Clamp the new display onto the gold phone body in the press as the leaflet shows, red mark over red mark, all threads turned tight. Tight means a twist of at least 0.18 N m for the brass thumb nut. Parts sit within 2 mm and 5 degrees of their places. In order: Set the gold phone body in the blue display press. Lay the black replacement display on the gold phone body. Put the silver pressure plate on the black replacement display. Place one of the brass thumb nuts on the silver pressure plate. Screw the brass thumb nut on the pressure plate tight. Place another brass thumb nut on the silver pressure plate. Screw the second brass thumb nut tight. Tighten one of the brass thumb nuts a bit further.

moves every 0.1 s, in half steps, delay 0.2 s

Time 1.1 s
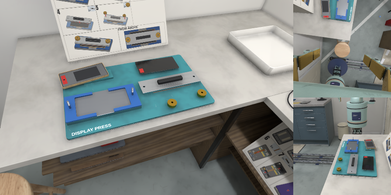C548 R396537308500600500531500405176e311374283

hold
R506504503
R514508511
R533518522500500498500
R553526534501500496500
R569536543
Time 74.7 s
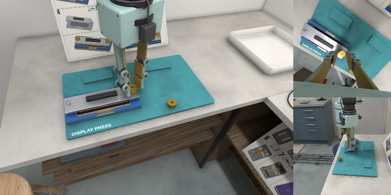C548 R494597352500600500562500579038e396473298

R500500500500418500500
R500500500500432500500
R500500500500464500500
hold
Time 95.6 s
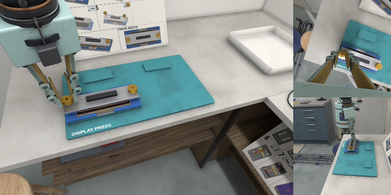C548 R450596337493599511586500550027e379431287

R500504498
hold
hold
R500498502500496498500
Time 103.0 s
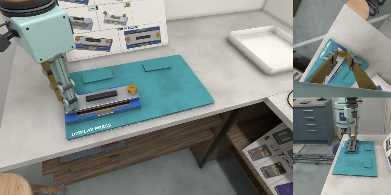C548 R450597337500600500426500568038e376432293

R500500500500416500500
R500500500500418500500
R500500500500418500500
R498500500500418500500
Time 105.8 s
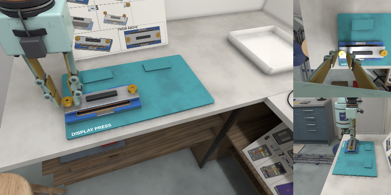C548 R450597337500600500592500539038e376432293

R500500500500418500500
R500500502500418500500
R500500500500418500500
R500500500500418500500
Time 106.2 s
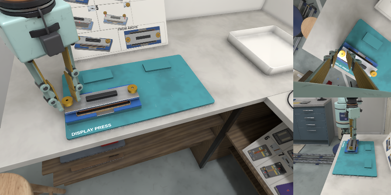C548 R450597337500600500560500580038e376432293

R500500500500420500500
R500500500500444500500
R500500498500476500500
R500500500
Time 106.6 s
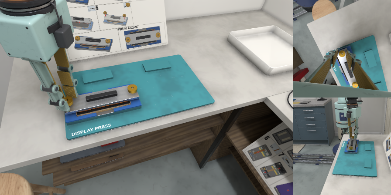C548 R450597338500600500503500600038e376432293

R500500500500502500462
hold
hold
hold
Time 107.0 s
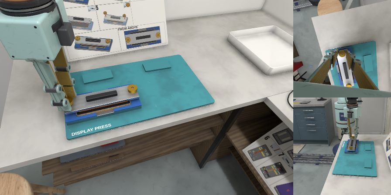C548 R450597337500600500502500600035e376431293

R500500500500502500500
R500500500500526500500
R500502500500558500500
R500502500500580500500
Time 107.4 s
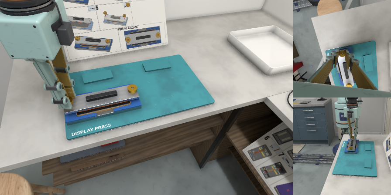C548 R450597338500600500504500600027e376431293

R500502500500584500500
R500500500500582500500
R500500500500582500500
R500502500500582500500
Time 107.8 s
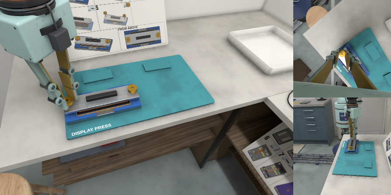C548 R450597337500600499562500578027e376432293

R500502500500584500500
R500500500500582500500
R500500500500582498500
R500500500500582498500
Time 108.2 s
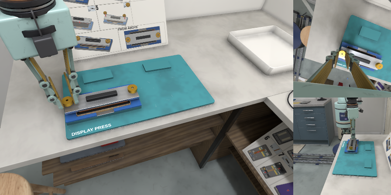C548 R450597337500600499596500529027e376432293

R500500500500584500500
R502500500500584500500
R502500500500582498500
R502502500500582498500
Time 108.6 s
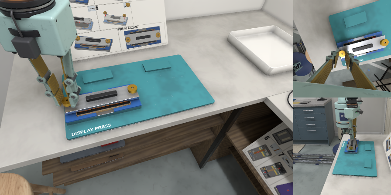C548 R449597337500600500597500477027e376432293

R502502500500582500500
R502500500500584500500
R502500500500584498500
R502500500500582498500
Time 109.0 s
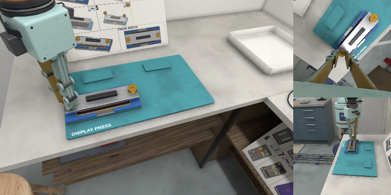C548 R449597337499600500567500426027e376432293

R502500500500582500500
R502500500500582500500
R502500500500582498500
R502502500500582498500
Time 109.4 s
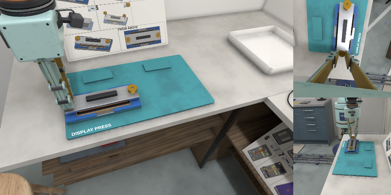C548 R449597337500600500513500401027e376432293

R502502500500584500500
R502500498500584500500
R502500498500582498500
R502500498500582500500
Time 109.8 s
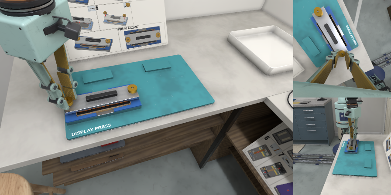C548 R449597338500600500454500411027e376432293

R502500498500582500500
R502500498500582500500
R500500498498582498500
R500502498498584500500
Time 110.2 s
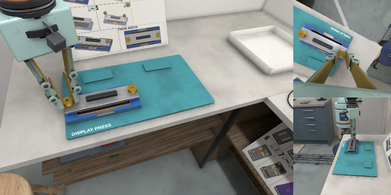C548 R449597338500600500409500460027e376432293

R500502498500584500500
R500500498500582500500
R500500498500582500500
R500500498498582500500
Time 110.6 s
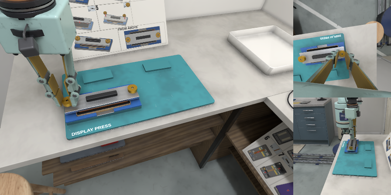C548 R450597338500600500401500512027e376432293

R500500498500584500500
R500500498500568500500
R500500498500536500500
hold
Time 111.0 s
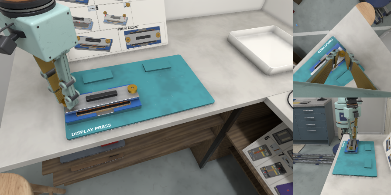C548 R450597338500600500424500566027e376432293

hold
R500500498498498500511
hold
hold
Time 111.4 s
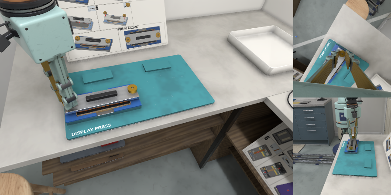C548 R450597338500600500431500572027e376432293

R500500498500500500500
R500500502500496500500
R500500502500470500500
R500500502500438500500
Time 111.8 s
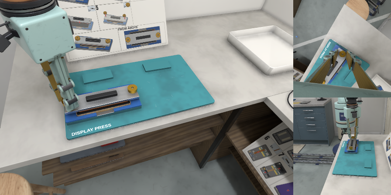C548 R450597337500600500431500572038e376432293

R500500500500420500500
R500500500500416500500
R500500500500416500500
R500500500500418500500
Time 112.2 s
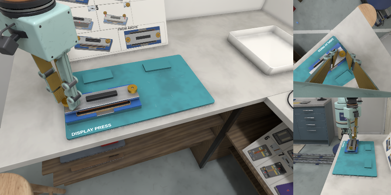C548 R450597338500600500406500535038e376432293

R500500500500418500500
R500500500500416500500
R500500500500416500500
R500500498500418500500
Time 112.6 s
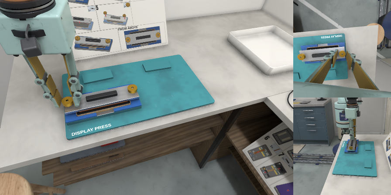C548 R450597338500600500405500468038e376432293

R500500498500418500500
R500500500500418500500
R500500502500418500500
R500500500500418500500
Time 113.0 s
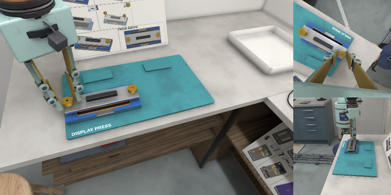C548 R450597337500600500434500425038e376431293

R500500500500418500500
R500500500498418500500
R500500500498416500500
R500500500500418502500
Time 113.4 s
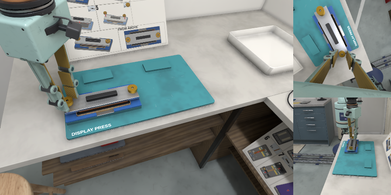C548 R450597337500600500488500401038e376431293

R500500500500418502500
R500502500500418500500
R500500500500416500500
R500500500500416500500
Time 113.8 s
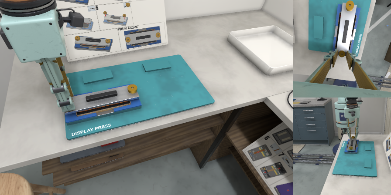C548 R450597337500600500547500412038e376432293

R500500500500418500500
R498500500500418500500
R500500500500418500500
R500500500500418500500
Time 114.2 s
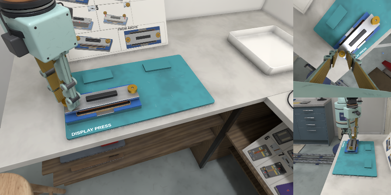C548 R450597337500600500592500461038e376432293

R500500500500418500500
R500500500500418500500
R500500500500418500500
R500500500500418500500
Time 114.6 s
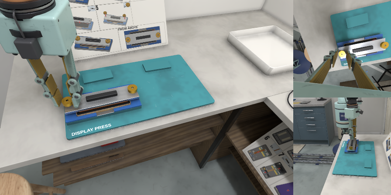C548 R450597337500600500599500513038e376432293

R500500500500418500500
R500500500500416500500
R500500500500418500500
R500500500500418500500
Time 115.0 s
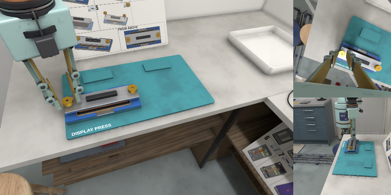C548 R450597338500600500575500567038e376432293

R500500500500418500500
R500500500500416500500
R500500500500436500500
R500500500500468500500
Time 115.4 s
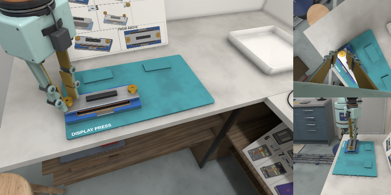C548 R450597338500600500523500597038e376432293

hold
hold
R500500500500502500462
hold
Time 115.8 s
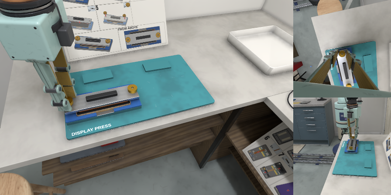C548 R450597338500600500501500600038e376432293

hold
hold
hold
hold
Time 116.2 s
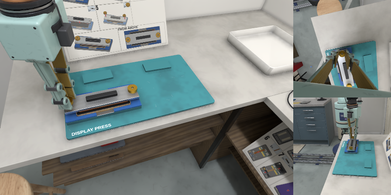C548 R450597338500600500502500600027e376432293

R500500500500518500500
R500500500500550500500
R500500500500574500500
R500500500500582500500
R500500500500582500500
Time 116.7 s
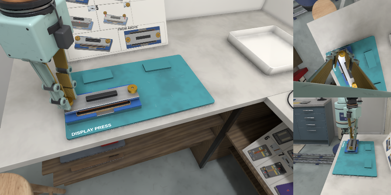C548 R450597337500600500532500595027e376432293

R500500500500582500500
R500500500500582500500
R500500500500582500500
R500500500500582500500
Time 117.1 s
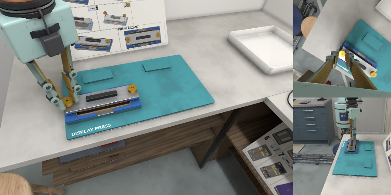C548 R450597337500600500580500560027e376432293

R500500500500584500500
R500500500500584500500
R500500500500582500500
R500500500500582500500
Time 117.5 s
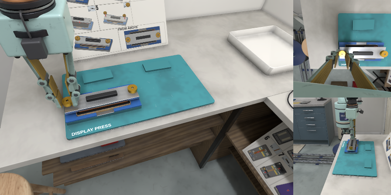C548 R450597337500600500600500503027e376432293

R500500500500582500500
R502500500500584500500
R502500500500584500500
R502500500500582500500
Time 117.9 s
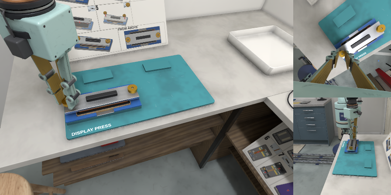C548 R449597337500600500584500446027e376432293

R502500500500582500500
R502500500500582498500
R502500500500582498500
R502500500500582500500
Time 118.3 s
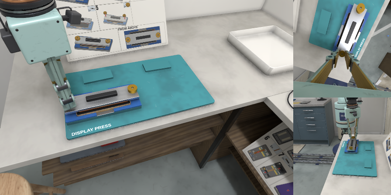C548 R449597337500600500539500408027e376432293

R502500500500582500500
R502500500500584500500
R502500500500584500500
R502500500500582500500
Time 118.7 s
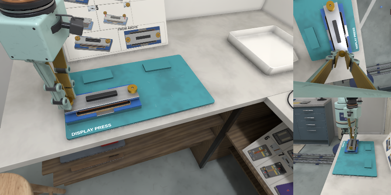C548 R449597338500600500480500402027e376432293

R502500498500582500500
R502500498500582500500
R502500498500582500500
R500500500500584500500
